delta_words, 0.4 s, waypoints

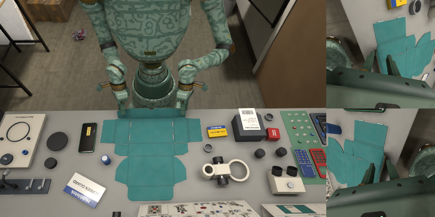R -204 848 513, 0 91 -41, -44 37 82, 34. L 100 848 512, -1 91 -42, -41 -39 -83, 34. Base. Camera 1683, 0 85 52, 100 0 0

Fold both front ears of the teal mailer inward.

R right 1 down 5 near 8 cw 1 close 33 L left 3 down 3 near 10 ccw 1 tipleft 1 close 34 B500500500
